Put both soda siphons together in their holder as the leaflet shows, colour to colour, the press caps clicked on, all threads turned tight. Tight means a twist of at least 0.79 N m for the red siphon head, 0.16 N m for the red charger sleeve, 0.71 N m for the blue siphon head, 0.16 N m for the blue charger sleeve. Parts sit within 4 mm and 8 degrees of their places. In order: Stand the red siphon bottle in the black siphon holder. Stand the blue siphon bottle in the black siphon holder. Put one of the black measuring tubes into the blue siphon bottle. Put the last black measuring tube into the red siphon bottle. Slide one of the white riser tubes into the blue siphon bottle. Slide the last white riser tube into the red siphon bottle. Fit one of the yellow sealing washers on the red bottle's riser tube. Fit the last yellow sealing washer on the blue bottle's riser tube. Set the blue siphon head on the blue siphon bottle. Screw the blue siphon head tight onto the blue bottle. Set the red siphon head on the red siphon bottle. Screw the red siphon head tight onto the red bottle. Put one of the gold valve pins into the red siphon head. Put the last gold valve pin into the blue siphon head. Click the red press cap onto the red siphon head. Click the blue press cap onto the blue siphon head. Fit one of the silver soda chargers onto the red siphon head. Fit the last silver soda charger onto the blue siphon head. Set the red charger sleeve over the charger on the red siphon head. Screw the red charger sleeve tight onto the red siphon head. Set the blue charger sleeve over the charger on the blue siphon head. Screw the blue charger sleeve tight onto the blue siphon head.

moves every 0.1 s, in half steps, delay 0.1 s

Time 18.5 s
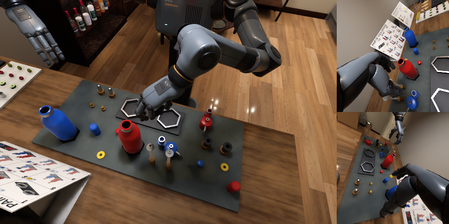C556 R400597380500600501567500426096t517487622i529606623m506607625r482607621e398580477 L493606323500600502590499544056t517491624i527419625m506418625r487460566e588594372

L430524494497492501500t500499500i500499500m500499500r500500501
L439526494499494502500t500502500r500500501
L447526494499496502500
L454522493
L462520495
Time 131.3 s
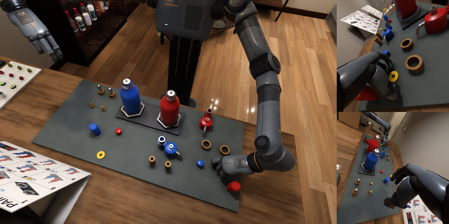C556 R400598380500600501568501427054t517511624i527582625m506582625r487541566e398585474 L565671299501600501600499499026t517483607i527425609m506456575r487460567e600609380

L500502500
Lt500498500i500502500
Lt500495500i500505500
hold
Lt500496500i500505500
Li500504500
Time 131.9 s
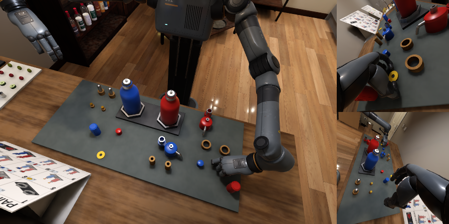C556 R400598380500600501568501427054t517511624i527582625m506582625r487541566e398585474 L565671299501600501600499498019t517479607i526429608m506456575r487460567e600609380

Lt500498500i500504500
Lt500498500i500504500
Lt500497500i500504500
Lt500496500i500504500
Lt500501500i500501500
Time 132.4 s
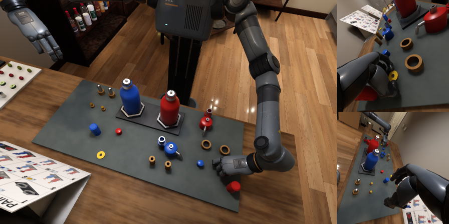C556 R400598380500600501568501427054t517511624i527582625m506582625r487541566e398585474 L565671299501600501600499499014t517476608i526435609m506456575r487460567e600609380

Lt500498499i500502499m500500498r500500498
Li500503499m500500497r500500497
Lt501496499m500500497
Li500504499m500500497r500500497
Lm500500497r500500497
Lm500500497
Lt500497499m500500497r500500497
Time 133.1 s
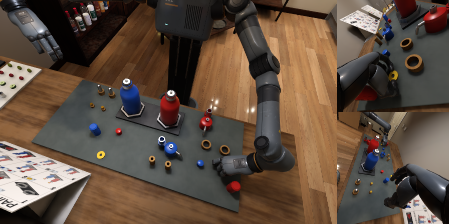C556 R400598380500600501568501427054t517511624i527582625m506582625r487541566e398585474 L565671299501600501600499499013t517475607i526434609m506456571r487459562e600609380

L500500500
L500494500m500500497r500499498
L500486500
L500482500
L500480500m500500499r500499499
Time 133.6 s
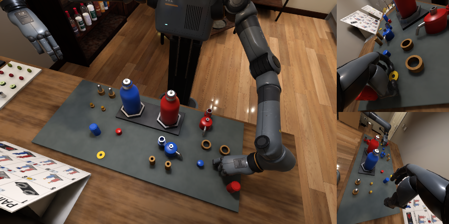C556 R400598380500600501568501427054t517511624i527582625m506582625r487541566e398585474 L565670299501600501600499499013t517474608i526435609m506456566r487459559e600609381

L500480500
L499480502
L492478507500498500500
L485474515500494500500e532498513
L479464522500492500500
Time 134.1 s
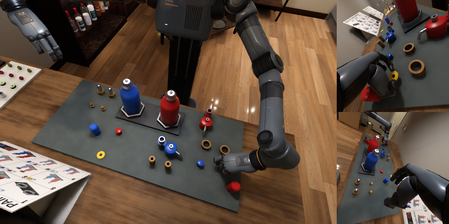C556 R400598380500600501568501427054t517511624i527582625m506582625r487541566e398585474 L564665300501600501600499499013t517474608i526435609m506456565r487458558e603608381

L470456529500490500500
L462444536500488500500
L455434541502486501500
L449426547502484501500
L448422549502482501500
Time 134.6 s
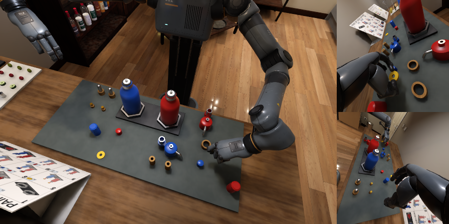C556 R400598380500600501568501427054t517511624i527582625m506582625r487541566e398585474 L555651308502600501600498510013t517474608i526435609m506456565r487458558e614607387

L447420551501482503500
L447422551501484503500
L447422551502484501500
L446420548500482500500e507472495
L445420550500482500500
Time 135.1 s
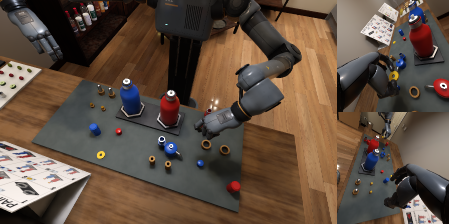C556 R400598380500600501568501427054t517511624i527582625m506582625r487541566e398585474 L541630322501600501597499526013t517474608i526435609m506456565r487458558e620603390

L446422553502484501500
L445430554502484501500
L442442555502484501500
L441464554500484500500
L441484554500486500500
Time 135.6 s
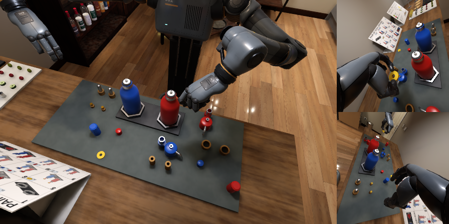C556 R400598380500600501568501427054t517511624i527582625m506582625r487541566e398585474 L526611336501600501591499542013t517474608i526435609m506456565r487458558e618596386

L446502548502490501500
L454514543502494501500
L465520535
L472522530
L479518522
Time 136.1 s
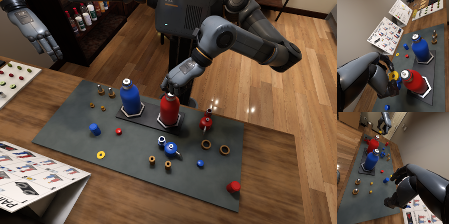C556 R400598380500600501568501427054t517511624i527582625m506582625r487541566e398585474 L512611348501600501587498549013t517474608i526435609m506456565r487458558e612597382

L484514516
L491508509
hold
L500500500
hold
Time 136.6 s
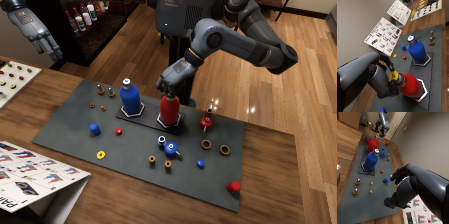C556 R400598380500600501568501427054t517511624i527582625m506582625r487541566e398585474 L508614352501600501587499549013t517474608i526435609m506456565r487458558e611599382

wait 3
L502504501
L502508501
L502510501
L500510500
L500510500
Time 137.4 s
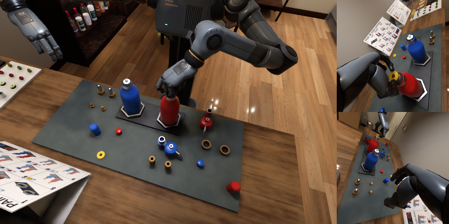C556 R400598380500600501568501427054t517511624i527582625m506582625r487541566e398585474 L509616352501600501587498549013t517474608i526435609m506456565r487458558e611600382

L500506500
L500502500
hold
hold
L500504500
L500508500
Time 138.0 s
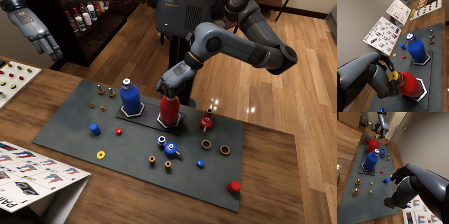C556 R400598380500600501568501427054t517511624i527582625m506582625r487541566e398585474 L508617352501600501587499549013t517474608i526435609m506456565r487458558e611601382

L500508500
L502506501
hold
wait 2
Lt501499500i500502499
Lt499500500i500501500
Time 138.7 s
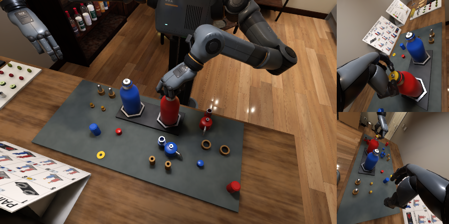C556 R400598380500600501568501427054t517511624i527582625m506582625r487541566e398585474 L509619352501600501587499549013t517474608i526435609m506456565r487458558e612601383

L500500500t500501500i500499500
Lt500502500i500498500
Lt500503500i500497500
Lt500506501i501493500m500500503r500501503
Lt500507500i501491500m500500506r500501505
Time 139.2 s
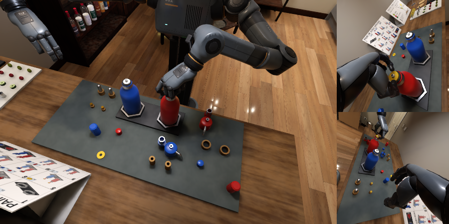C556 R400598380500600501568501427054t517511624i527582625m506582625r487541566e398585474 L508619352501600501587499549016t517477608i526432609m506456565r487458558e611601383

Lm500500506r500502506
Lm500500506r500501505
Li500499500
L500494500m500500503r500500502
L500482500
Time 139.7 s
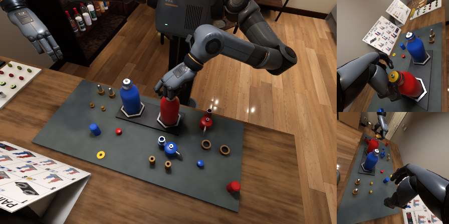C556 R400598380500600501568501427054t517511624i527582625m506582625r487541566e398585474 L508619352501600501587499549026t517483608i527424609m506456574r487460566e611601383

L500472500
L500464500
L500462500
L499466502
L499476502
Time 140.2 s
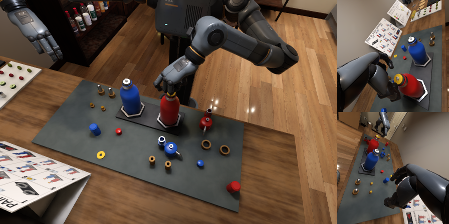C556 R400598380500600501568501427054t517511624i527582625m506582625r487541566e398585474 L508612352501600501587499549026t517483608i527424609m506456575r487460566e610598381

L502490501
hold
hold
L500500500
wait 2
Ri500501500
Rt500495500i501507501m500490497
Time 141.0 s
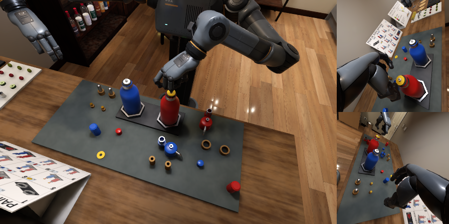C556 R400598380500600501568501427054t517511624i527582625m506582625r487541566e398585474 L508608352501600501587499549026t517483608i527424609m506456575r487460566e610597380

Rt500486500i501512501m500471480
Rt501481500i502519500m500465461
Rt501482498i502516498m500475457
Rt500488498i501510498m500490475
Rm500497491
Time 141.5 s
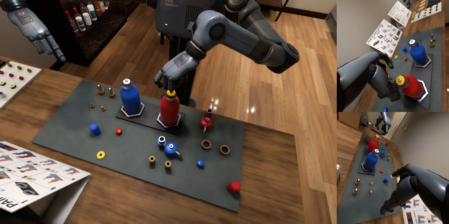C556 R400598380500600501568501427067t517490623i529602625m506545582r487541566e398585474 L508608352501600501587499549026t517483608i527424609m506456575r487460566e609597380

Rm500499495
Rm500500496
R509514484500506500500t500505501i500494501 L524494490500502500500
R523542453500516500500t500511502i499488501 L565484474500508500500
R536562431500522500500t500515501i499489501 L594478462500512500500
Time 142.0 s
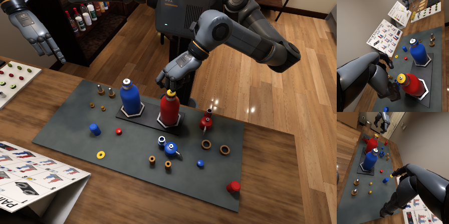C556 R401600378500600501565501424066t517490622i529601625m506544575r487541566e398586474 L512607350501600501588499548026t517483608i527424609m506456575r487460566e611597381

R542566423500526500500t500514496i499488496 L604476459500514500500
R541566425499526502500t500512491i499488490 L604476459500514500500
R538566427497526501500t500513485i499488485 L602476460501514498500
R536566426497526501500t500511488i499490488 L596476461501514498500
R536566426497526501500t500504499i500497500m500500499 L593476464501514498500
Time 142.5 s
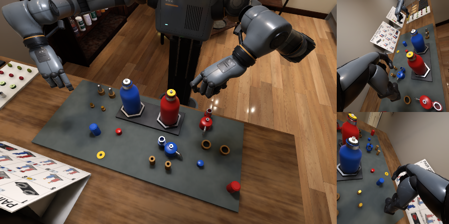C556 R413620356500600502544501410030t517514610i527578611m506544575r487541566e401596461 L542600339501600501594499535027t517483608i527424609m506456575r487460566e628592393

R539568425497526501500t500499499i500500498 L588480464500512500500
R540568426497526501500t500499500i500500499 L582484467500510500500
R539566425497526501500t501507497i500493496m500500498r500500499 L570486472501508498500
R539566425498526499500t500500498i500500499m500500501r500500501 L560490478501506498500e508486507
R536568426499526502500t500501499i500498499m500500501 L547498480
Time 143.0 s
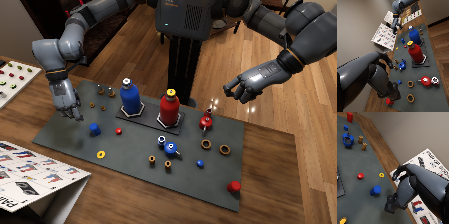C556 R423638336501600501521501402024t518518609i526574609m506544574r487541566e408605446 L563596331501600501597499526027t517483608i527424609m506456575r487460566e631589397

R536566431499524502500t499499499i500502500 L538508484
R534560434497522501500t500500499 L525510491
R531554439497522501500 L511506497
R527550446499520502500
R522546455499516502500
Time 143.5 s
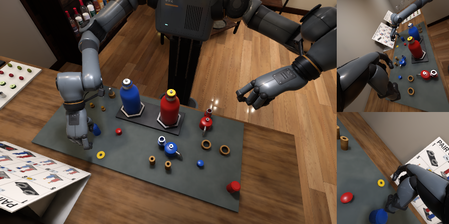C556 R431652320501600501503501400026t517517608i527576609m506544575r487541567e418610434 L569597328501600501597499525027t517483608i527424609m506456575r487460566e633589398

R518542462497510501500
R516536470 L500500500500502500500
R512532479
R505526487
R502516492
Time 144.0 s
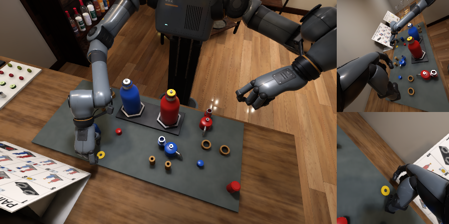C556 R436662311500600501497501400026t517517608i527576609m506544575r487541567e428613425 L568597328501600501597498525027t517483608i527424609m506456575r487460566e632589398

R501508498
hold
hold
hold
hold
R500516500500502500500
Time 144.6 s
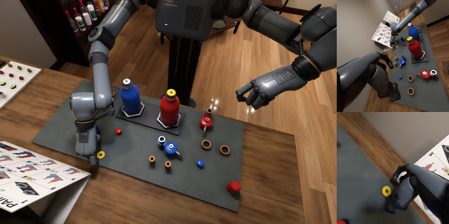C556 R436664311500600500497500400026t517517608i527576609m506544575r487541567e430613425 L568597328501600501597498525027t517483608i527424609m506456575r487460566e632589398

R500532500
R500536500502500501500
R500528500
R500520500
R500514500
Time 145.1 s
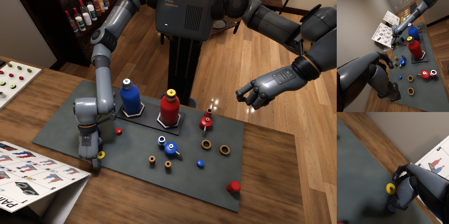C556 R436671311500600501496501400026t517517608i527576609m506544575r487541567e432615424 L568597328501600501597498525027t517483608i527424609m506456575r487460566e632589398

R501508503
hold
hold
hold
Rt500505500i500495500
hold
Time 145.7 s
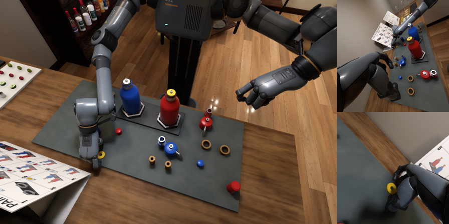C556 R436672311500600500496500400026t517517607i527576609m506544575r487541567e432616424 L568597328501600501597498525027t517483608i527424609m506456575r487460566e632589398

R500508500503500499500
Rt500503500i500495500
hold
Ri500496500
R499506502t500503500i500496500
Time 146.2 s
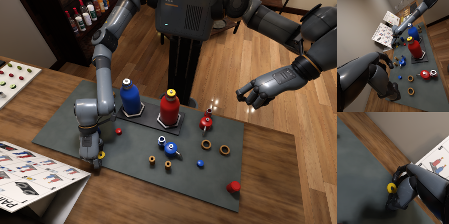C556 R436672310500600501496501400019t517521607i526570608m506544575r487541567e433615423 L568597328501600501597498525027t517483608i527424609m506456575r487460566e632589398

Ri500496500
Rt500504501i500496501
Ri500496501
Rt500504500i500496500
Rt500501500i500499500
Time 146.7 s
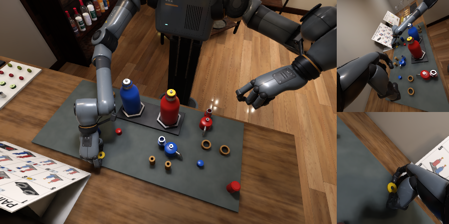C556 R436672310500600501496501400014t517524608i526566609m506544575r487541567e433615423 L568597329501600501597499525027t517483608i527424609m506456575r487460566e632589398

Rt501502499i500498499m500500499r500500499
Rt501503499i500497499m500500497r500500497
hold
Rt500503499i499496499m500500497r500500497
Rm500500497r500500497
hold
Rm500500497r500500497
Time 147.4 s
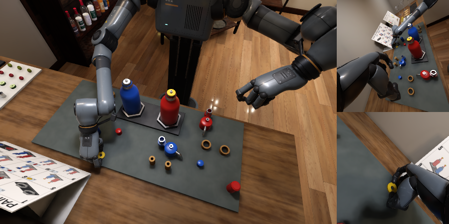C556 R436672311500600501496501400013t517525608i526566609m506544571r487541563e433616424 L568597329501600501597499525027t517483608i527424609m506456575r487460566e632589398

R497502501
R497496501m500500497r500500497
R497488501
R500482500
R502478501i500495498m500501498r500501499
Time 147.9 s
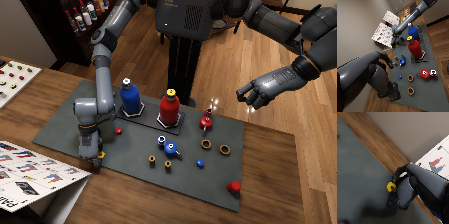C556 R436671311500600501496501400013t517526608i526566609m506544567r487541559e432615424 L568597328501600501597498525027t517483608i527424609m506456575r487460566e632590398

R502480501
R503478504
R505474512500496500500e480492512
R509466521500492500500e472492519
R513456530500490500500e469492524
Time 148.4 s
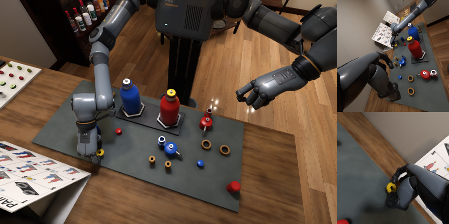C556 R437665312500600501497501400013t517525608i526565609m506545565r487542558e429614425 L568597328501600501597498525027t517483608i527424609m506456575r487460566e632589398

R518444537500488500500
R523432545500484500500
R527424551501482498500
R527418556501480498500
R528412557501480498500
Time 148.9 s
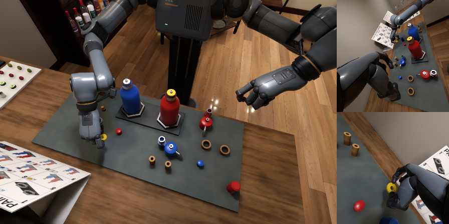C556 R442649322500600500510500400013t517525608i526565609m506545565r487542558e419611433 L568597328501600501597498525027t517483608i527424609m506456575r487460566e632589398

R528412557503480499500
R530412557503480499500
R530410557500480500500
R530414557500480500500
R529418559503480499500e479464514
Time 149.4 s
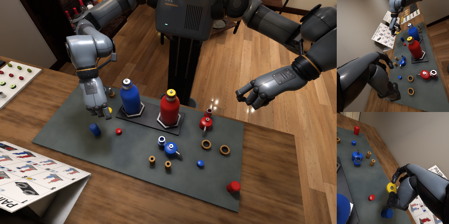C556 R450625338500600500528500404013t517525608i526565609m506545565r487542558e411605441 L568597328501600501597498525027t517483608i527424609m506456575r487460566e632589398

R530432562503482499500
R532450563503482499500
R532474563503484499500
R531496560501488498500
R526510553501494498500
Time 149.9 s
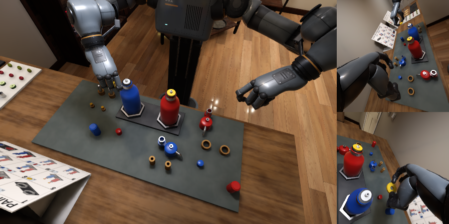C556 R459610356499600500544501410013t517525608i526565609m506545565r487542558e406600448 L568597328501600501597498525027t517483608i527424609m506456575r487460566e632589398

R521518541
R515520531
R513518523 L500500500
R508510514
R503504506
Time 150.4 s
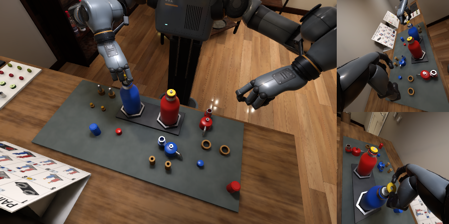C556 R464614365500600501546500411013t517525608i526565609m506545565r487542558e404602454 L568597328501600501597498525027t517483608i527424609m506456575r487460566e632589398

R501500503500498500500
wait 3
R500500500
hold
hold
R498504499501500503500
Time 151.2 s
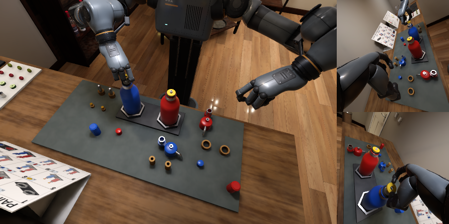C556 R464614366500600501546500411013t517525608i526565609m506545565r487542558e404602454 L568597328501600501597498525027t517483608i527424609m506456575r487460566e632589398

R496508498503500504500
R496506498
hold
R500504500
R500510500
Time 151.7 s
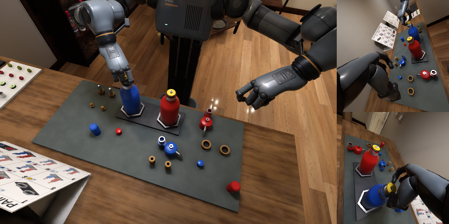C556 R463616365499600502546502411013t517525608i526565609m506545565r487542558e404602454 L568597328501600501597498525027t517483608i527424609m506456575r487460566e632589398

R500510500
R500506500
R500504500
hold
hold
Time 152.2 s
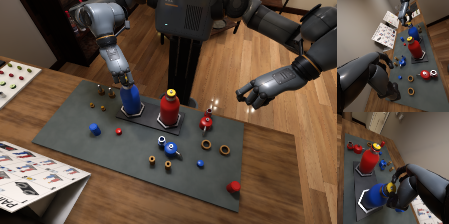C556 R463618365499600502546502411013t517525608i526565609m506545565r487542558e404603454 L568597328501600501597498525027t517483608i527424609m506456575r487460566e632589398

hold
R500502500
R500506500
R499508502
R500506500
hold
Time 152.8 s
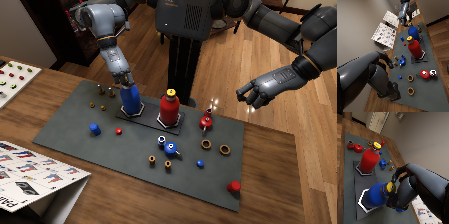C556 R463619366499600502546502411013t517525608i526565609m506545565r487542558e404603455 L568597328501600501597498525027t517483608i527424609m506456575r487460566e632589398

hold
R500502500
Rt500502499i500497498
Rt500501500i500499500
Rt500499500i500501500
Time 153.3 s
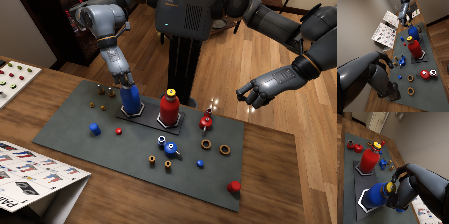C556 R463619365499600502546502411013t517526608i526565609m506545565r487542558e405603455 L568597328501600501597498525027t517483608i527424609m506456575r487460566e632589398

Rt500498500i500501500
Rt500497500i500502500
Rt500497500i500503500
Rt500494500i501507500m500500502r500499502
Rt500494500i501508500m500499505r500499505
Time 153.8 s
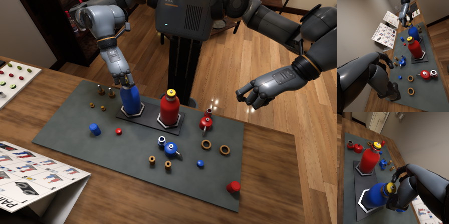C556 R463619365499600502546502411018t517522608i526568609m506545565r487542558e405603455 L568597328501600501597498525027t517483608i527424609m506456575r487460566e632589398

Rm500499507r500499506
Rm500499507r500499505
R500498500r500500504
R500488500m500500503
R500476500
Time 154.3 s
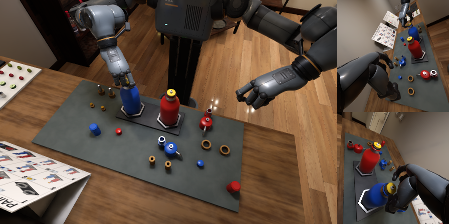C556 R463618365499600502546502411026t517517608i527575609m506543574r487540566e405603454 L568597328501600501597498525027t517483608i527424609m506456575r487460566e632589398

R499466502
R501462503
R500464500
R500470500
R500484500
